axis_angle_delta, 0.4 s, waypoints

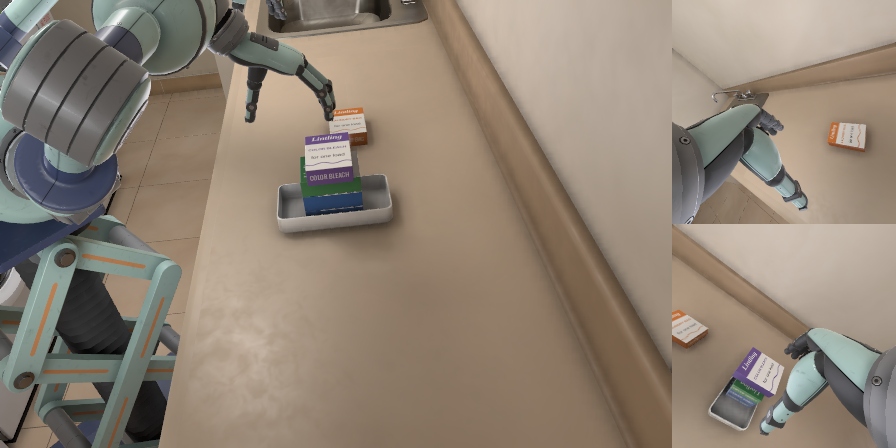R 352 -355 223, 0 -1 -100, 71 -70 1, 96, tips 15 -13 123, 21 106 124, 4 107 125, -13 107 121. L 524 -101 246, 0 0 -100, -100 0 0, 96, tips 15 12 123, 21 -106 124, 4 -106 125, -13 -107 122. Camera -122 -941 650, 51 55 -66, 67 -74 -10

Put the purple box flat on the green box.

done
